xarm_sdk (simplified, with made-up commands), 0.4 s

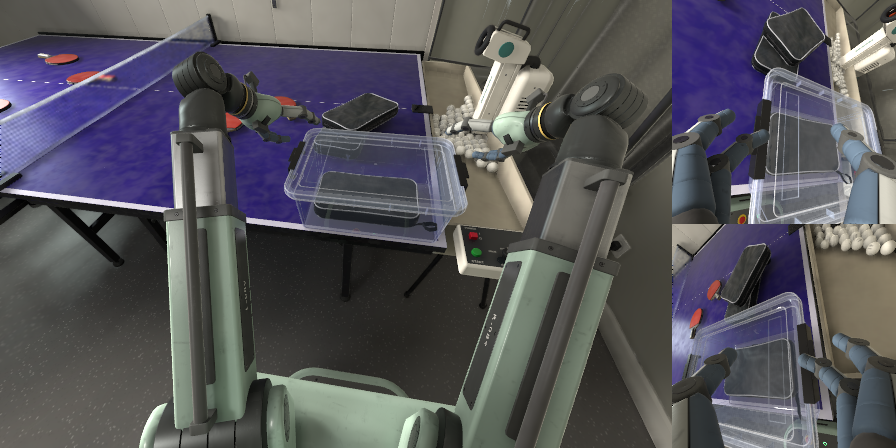R 609 -212 983, 65 35 -68, -1 -88 -47, 87, tips 0 -62 146, 12 61 147, -12 23 146. L 611 202 982, 64 -36 -68, 0 -88 47, 87, tips 0 62 146, 12 -61 147, -12 -24 147. Camera 38 12 1315, 66 10 -75, 15 -99 0
right.set_servo_cartesian([608.7, -211.9, 982.7, -145.3, -34.5, -22.2])
right.set_gripper_position(585)
right.move_thumb(0.0, -61.8, 145.6)
right.move_index(11.5, 61.0, 146.8)
right.move_middle(-11.5, 23.2, 146.3)
left.set_servo_cartesian([611.0, 201.9, 982.3, 145.3, -34.4, 21.5])
left.set_gripper_position(588)
left.move_thumb(0.0, 62.0, 145.9)
left.move_index(11.5, -60.9, 146.5)
left.move_middle(-11.5, -23.7, 146.6)

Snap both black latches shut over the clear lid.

right.set_servo_cartesian([604.4, -208.7, 1015.6, -154.5, -36.8, -16.8])
right.set_gripper_position(708)
right.move_thumb(0.0, -61.2, 145.5)
right.move_index(11.5, 60.6, 146.8)
right.move_middle(-11.5, 60.8, 146.8)
left.set_servo_cartesian([606.9, 197.7, 1015.0, 154.3, -36.9, 16.1])
left.set_gripper_position(710)
left.move_thumb(0.0, 61.8, 145.8)
left.move_index(11.5, -61.1, 147.0)
left.move_middle(-11.5, -59.7, 146.6)
